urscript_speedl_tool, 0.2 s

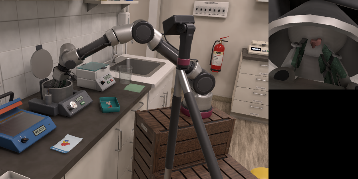R -413 505 1256, -37 91 19, -44 1 -90, 42. Camera 598, 2 36 93, 100 -5 0

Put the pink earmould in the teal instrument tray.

speedl(in_tool([0.003, 0.000, 0.009, 0.00, 0.00, 0.00]), a=5)
rq_move(159)
